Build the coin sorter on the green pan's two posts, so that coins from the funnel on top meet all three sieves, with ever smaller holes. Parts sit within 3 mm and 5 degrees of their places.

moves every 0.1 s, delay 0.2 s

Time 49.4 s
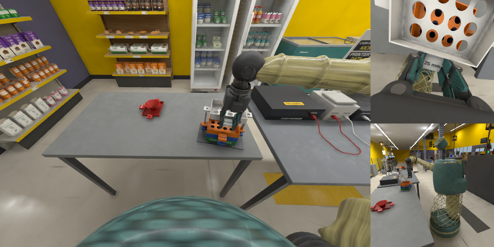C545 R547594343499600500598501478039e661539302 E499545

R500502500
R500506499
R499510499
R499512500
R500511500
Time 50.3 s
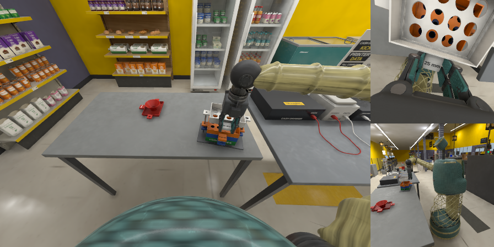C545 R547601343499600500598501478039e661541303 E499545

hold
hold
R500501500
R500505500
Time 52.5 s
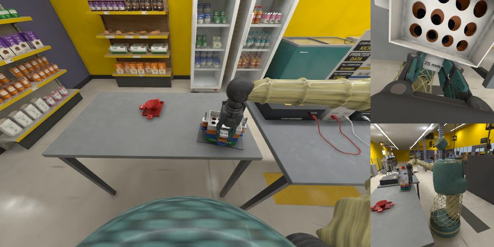C545 R547613343500600500598500478049e661546305 E499545

R500498500500500500540
R499496500500500500540
R499490500500500500540
R499482500500500500538
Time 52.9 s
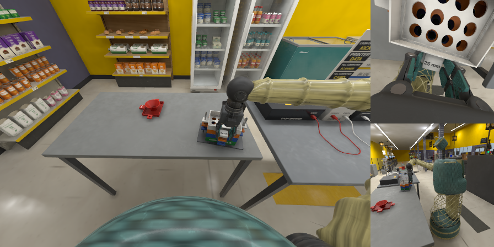C545 R547613343500600500598500478053e661546305 E499545

R495476503500502500500
R487475508500504500500
R474476517499508499500
R461479525499512499500e464478535
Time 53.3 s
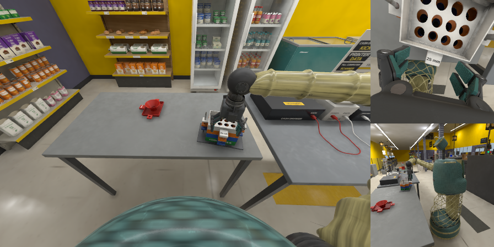C545 R546605344499600500597501476100e660543305 E499545

R453485531500515500500e456480540
R449492534500517500500e453480540
R447497535501517500500e448483540
R445500535501517501500
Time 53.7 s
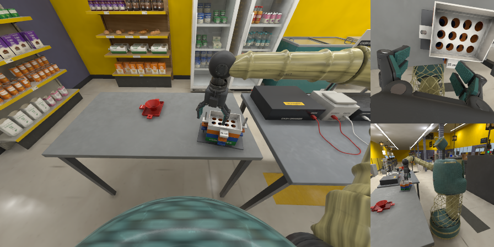C545 R529597356500600499591499458100e646534318 E499545

R445500536501517501500
R446500536501518501500
R446501535501518501500
R447501535501517500500
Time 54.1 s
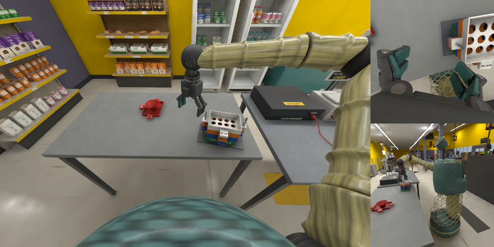C545 R505596371501600499577499436100e622527334 E499545

R448501535501517500500
R446501536501517501500
R446501536501517501500
R447501536501517501500
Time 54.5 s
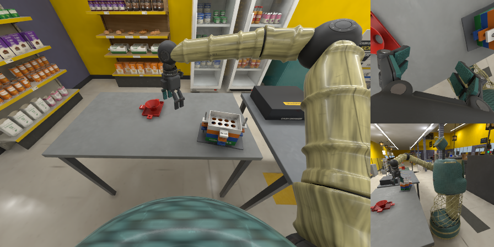C545 R482596386501600499557498418100e597524345 E499545

R447505535502518501500
R448513535502518500500
R449522534501517500500
R452531533501515501500
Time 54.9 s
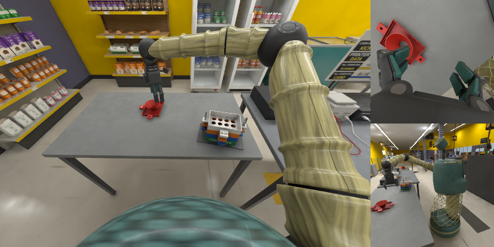C545 R458598401501600499534499406100e570525352 E499545

R455536531502515501500
R456538531502515500500
R457537529502514500500
R459535527502513501500
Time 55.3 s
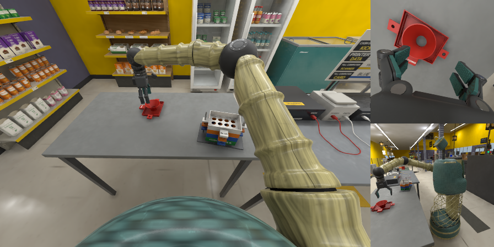C545 R438611415501600498510498401100e543536356 E499545

R470526521502510501500
R484515512502506500500
R493507506
hold
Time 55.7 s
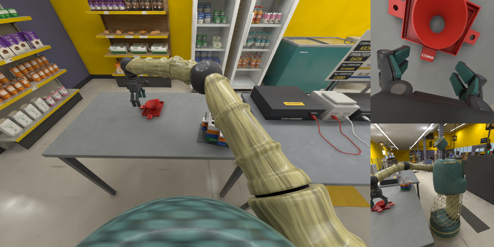C545 R422624425501600499493499400100e520551355 E499545

R501501502501500501500
hold
hold
hold
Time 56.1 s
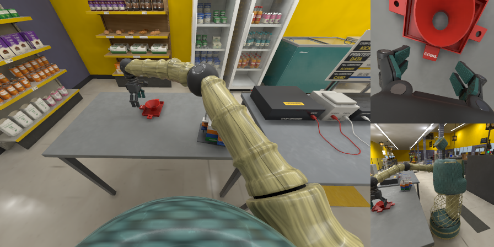C545 R421625426500600500492500400100e517553355 E499545

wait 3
R500502500
R501504501
R501505501
R500505501
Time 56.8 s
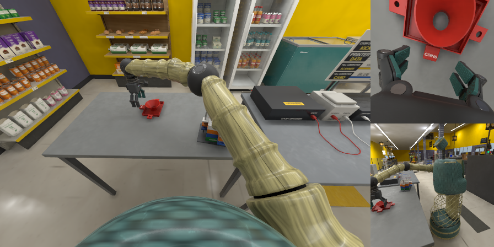C545 R421625426500600500492500400100e517553355 E499545

R500505500
R500505500
R501505501
R501505501
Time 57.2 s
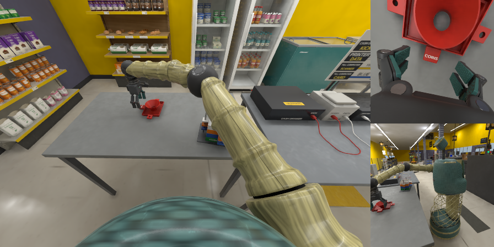C545 R421628426500600500492500400100e517555355 E499545

R500505501500501500500
R500505500
R500505500
R500505501
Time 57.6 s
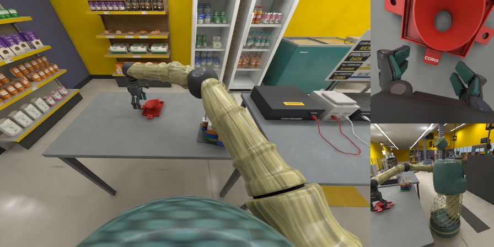C545 R422630427500600500492500400100e517556355 E499545

R500505501
R500505500
R501505500
R501505500
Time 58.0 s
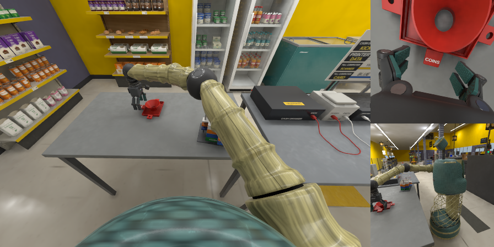C545 R422632427500600500491500400100e517557355 E499545

R501505500500500500470
R500505500
R501505500500500500460
R501505500500500500479
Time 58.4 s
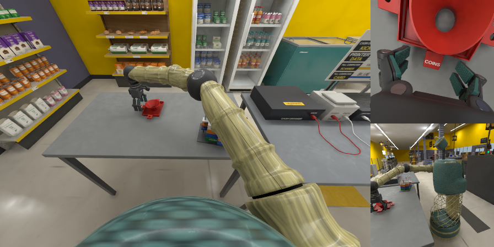C545 R422634427500600500491500400100e517559356 E499545

R501504500
hold
hold
R500499500500500500460
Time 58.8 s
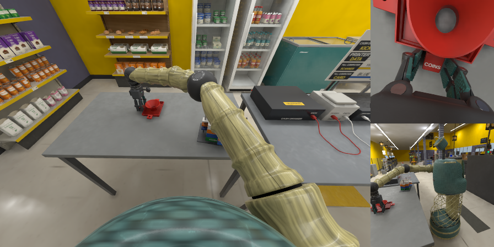C545 R422637428500600500491500400055e517560356 E499545

R500499500500500500460
R500500500500500500460
R500500499500500500490
R500500499500500500490
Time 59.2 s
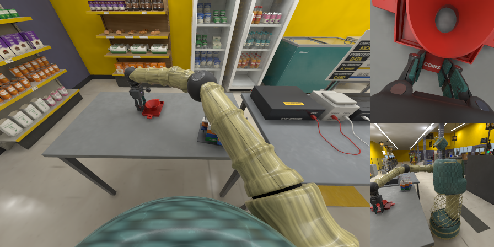C545 R422637428500600500491500400039e517560356 E499545

R500500500500500500490
hold
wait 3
R500497500
R500492500
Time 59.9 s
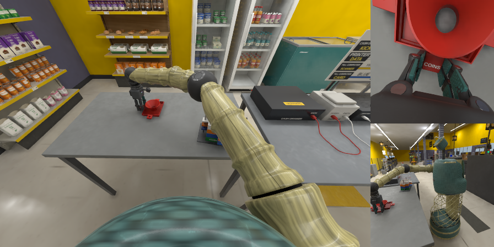C545 R422637428500600500491500400039e517560356 E499545

R501483499
R503475498500499499500
R510471493500496499500
R520471486500493500500
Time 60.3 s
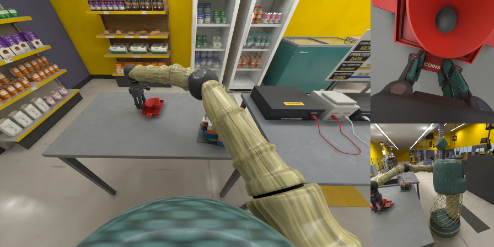C545 R423632427500600500492500400039e518558356 E499545

R534468478500489500500
R544465471499486500500
R548464467498485499500
R550465466498484499500
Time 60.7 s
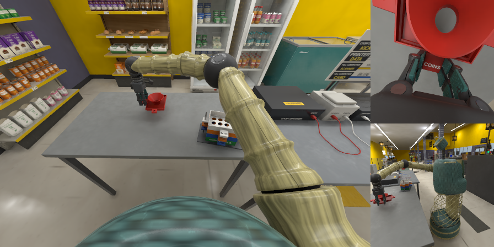C545 R434619420500600501505501400039e532546357 E499545

R550465466499483499500
R550465467499483499500
R550467466498484499500e557476485
R551471465498484499500
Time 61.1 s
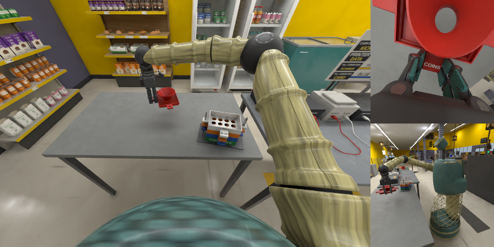C545 R455604405499600501529501404039e560532355 E499545

R553479464499482499500
R556487463499481499500
R556494463499482499500
R554498464499482499500
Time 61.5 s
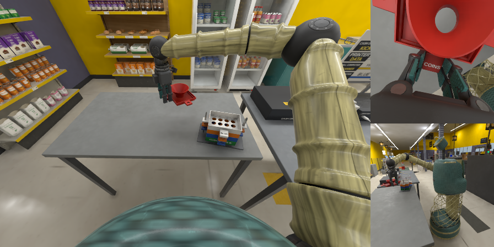C545 R478593390499600501553501415039e586523348 E499545

R555499463499482499500
R555499462499482499500
R556499462499482499500
R555500462499482499500
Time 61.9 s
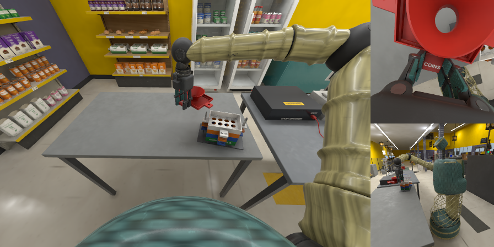C545 R502592374499600501573501432039e613524338 E499545

R555500463499482499500
R555500463499482499500e552518461
R554499463499482499500e551520458
R550500466500483499500e545519458
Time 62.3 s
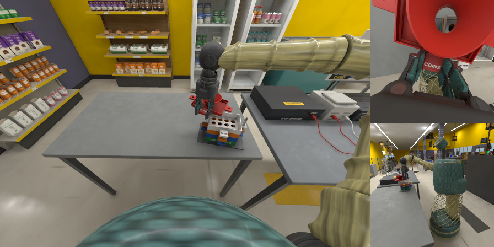C545 R526592358499600500589501455039e637529324 E499545

R539501474500487498500e535516466
R526503482499491498500
R513505491499495499500
R505506496
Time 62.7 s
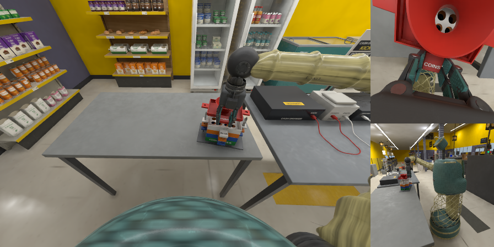C545 R545593346500600500597501475039e657537306 E499545

R501504499
R499502500
hold
hold
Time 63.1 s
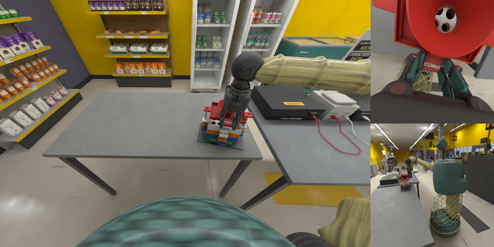C545 R548595344500600499598500478039e660540303 E499545

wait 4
R499499500
hold
hold
hold
R499500499501500500500
R499502499
R500505500
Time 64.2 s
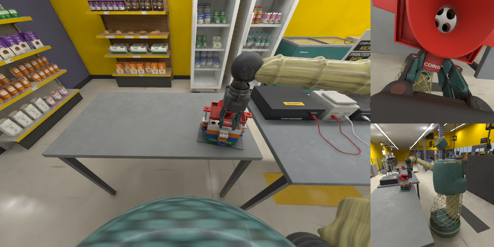C545 R547595344500600499598500478039e660540303 E499545

R500508500
R500511500
R499512500
R499513500
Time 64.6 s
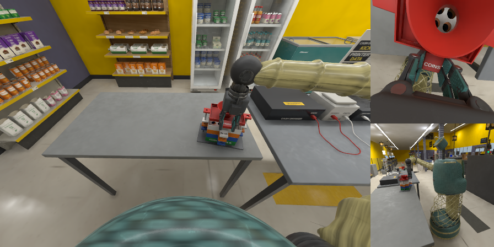C545 R547598344500600500598500478039e660540303 E499545

R499513499
R500511499
R500509500
R500506500
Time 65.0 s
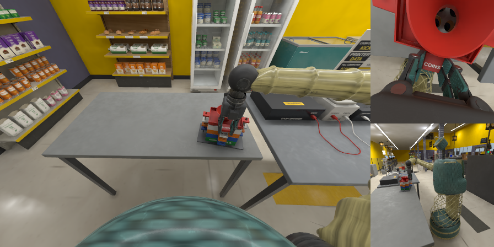C545 R547604344500600500598500478039e661542304 E499545

hold
R499501500
hold
hold
R500499500500500500500
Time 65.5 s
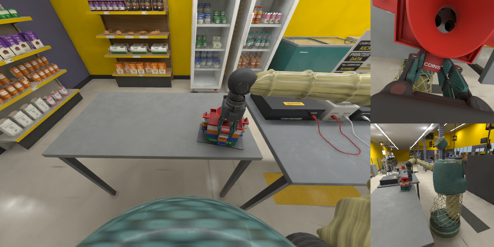C545 R547606344501600500598500478039e661543305 E499545

hold
hold
R499500500
R499500500500500500511
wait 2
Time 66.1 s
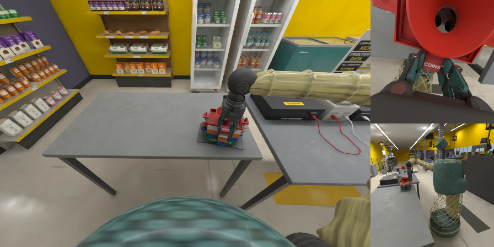C545 R547606344500600500598500478039e661543305 E499545

hold
R500500500501500500540
R500498500500500500540
R499495499500500500538
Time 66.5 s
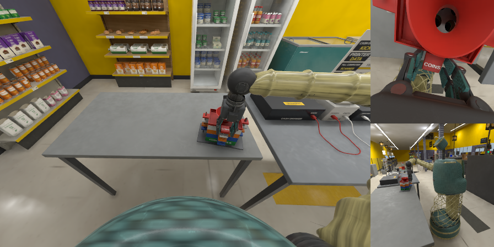C545 R547606344500600500598500478054e661543305 E499545

R499485499500500500500
R499473498
R498463493
R496457487
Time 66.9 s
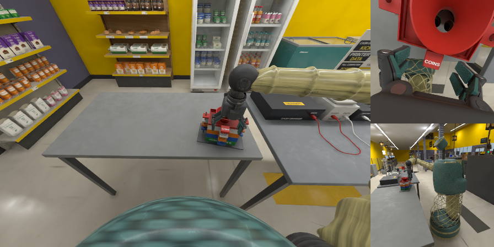C545 R547602343500600500598500478100e661542304 E499545

R495459483
R495465480
R496476484e499492496
R498487491
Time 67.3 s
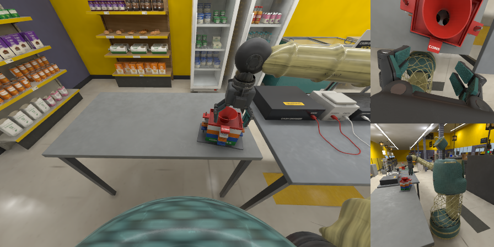C545 R546584338500600501598500478100e660534301 E499545

R499496496
hold
hold
hold
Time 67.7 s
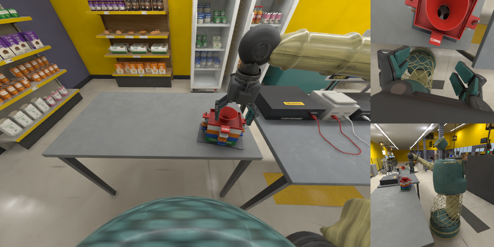C545 R545579334500600500598500478100e660531299 E499545

hold
hold
hold
hold
